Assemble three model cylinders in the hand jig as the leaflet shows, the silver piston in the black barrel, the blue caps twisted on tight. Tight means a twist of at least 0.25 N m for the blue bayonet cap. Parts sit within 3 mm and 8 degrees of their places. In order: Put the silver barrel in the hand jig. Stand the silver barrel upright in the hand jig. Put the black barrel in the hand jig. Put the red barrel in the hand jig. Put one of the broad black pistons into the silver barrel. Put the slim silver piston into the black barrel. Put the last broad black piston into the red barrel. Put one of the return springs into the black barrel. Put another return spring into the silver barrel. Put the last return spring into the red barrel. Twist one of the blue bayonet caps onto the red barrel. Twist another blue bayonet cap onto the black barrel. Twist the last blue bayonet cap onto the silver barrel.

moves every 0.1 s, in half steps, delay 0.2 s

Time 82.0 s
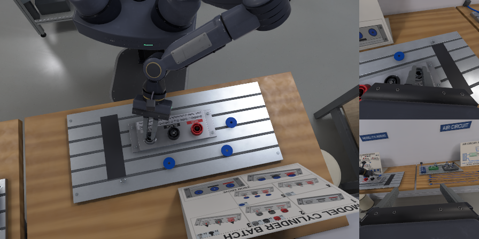C571 R337654398521530407402502479110e385588440 L481708307487573433402500519015e553624365

L502508502
L502506502
hold
hold
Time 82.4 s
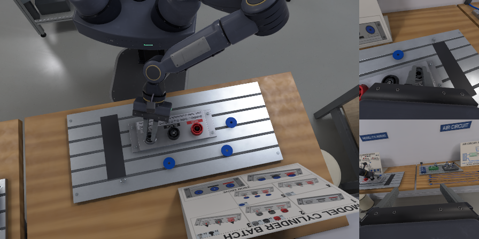C571 R337654398521530407402502479110e385588440 L481710306487573433402500519015e553627363

hold
L500498502500498500510
L500498502500498500508
L502498502500500500500
L502498502
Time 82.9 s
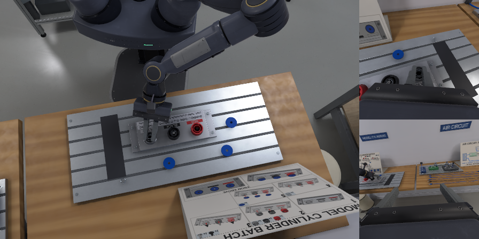C571 R337654398521530407402502479110e385588440 L481711306487573433402500518015e553627363

hold
hold
hold
hold
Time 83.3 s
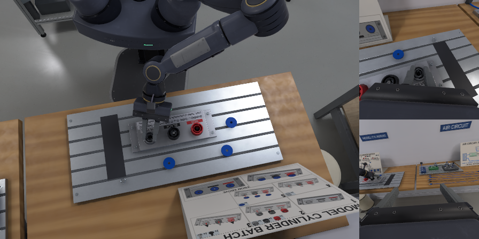C571 R337654398521530407402502479110e385588440 L481711306487573433402500518023e553627363

L500486498
L495474490
L481474471498500500503e487498493
L470484452498500500505e476512478
L460496437498498500500e463526465
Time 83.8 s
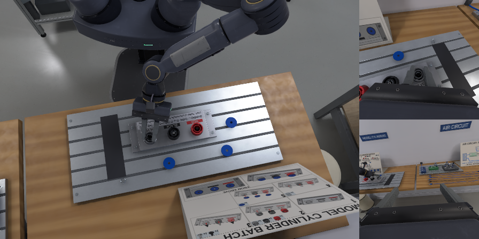C571 R337654398521530407402502479110e385588440 L481708305487573433402500518023e552625364

L455502426498498500507
L453506424498498500500
L453504426
L456504432
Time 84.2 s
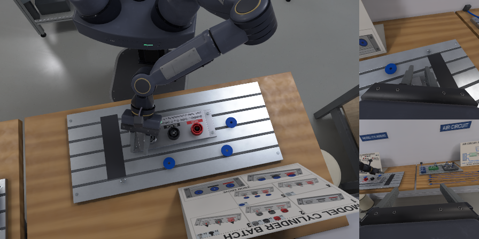C571 R337654398521530407402502479110e385588440 L473707292488572432402500518030e545630357

L465504443498500500500
L474502458496498500500
L481500470496498502503
L490498483
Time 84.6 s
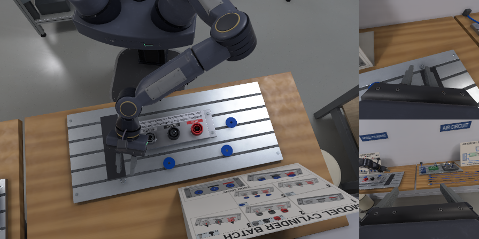C571 R337654398521530407402502479110e385588440 L463709278488572431401500517030e535636351

L499498494500500500500
L502498502
hold
hold
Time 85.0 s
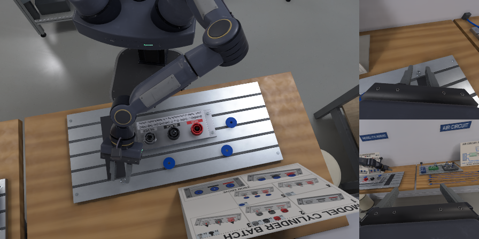C571 R337654398521530407402502479110e385588440 L461709273489571430401500516033e532638349

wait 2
L500514498500504500500
L500528496500506500500
L502536496
L500532498498504500500
